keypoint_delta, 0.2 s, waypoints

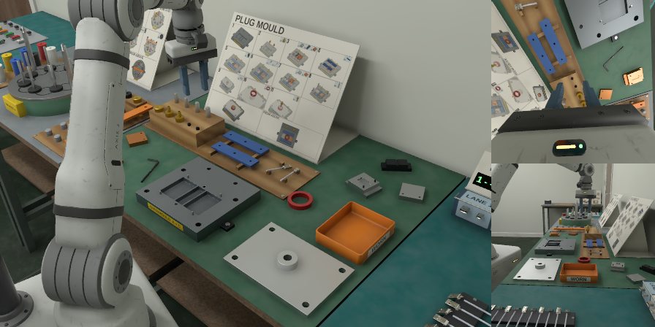R -143 544 1137, 1 100 -1, -88 0 -47, 37. Camera 729, -2 56 83, 100 4 0

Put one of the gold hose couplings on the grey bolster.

R469522547495500510504500495
